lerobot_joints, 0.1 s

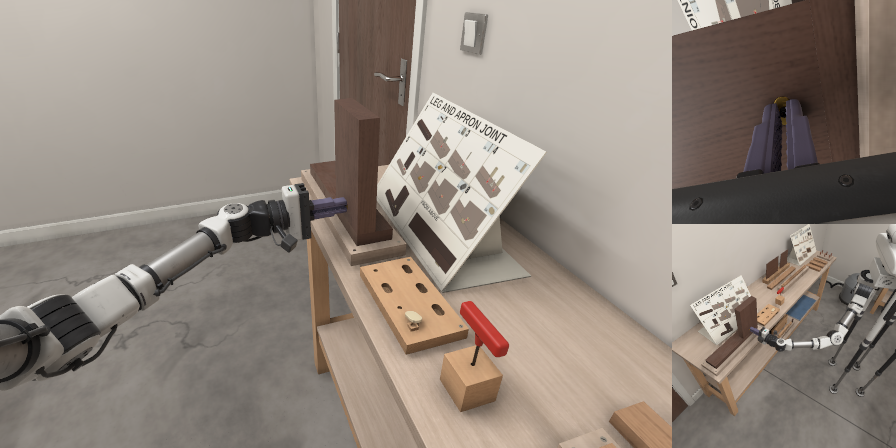R joints -66 48 61 64 52 39 -3, 927 266 90, 91 -41 0, 0 0 -100, 7. Torso joints 649. Base. Camera 410 -303 507, 57 64 -52, 74 -67 -2
{"j1.pos": -66.3, "j2.pos": 48.4, "j3.pos": 60.6, "j4.pos": 64.0, "j5.pos": 51.8, "j6.pos": 39.2, "j7.pos": -3.5, "grip.pos": 6, "t1.pos": 649.0, "forward.pos": 0.0, "left.pos": 0.0, "turn_left.pos": 0.0}

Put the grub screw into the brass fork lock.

{"j1.pos": -66.3, "j2.pos": 48.4, "j3.pos": 60.6, "j4.pos": 64.0, "j5.pos": 51.8, "j6.pos": 39.2, "j7.pos": -3.5, "grip.pos": 42, "t1.pos": 649.0, "forward.pos": 0.0, "left.pos": 0.0, "turn_left.pos": 0.0}
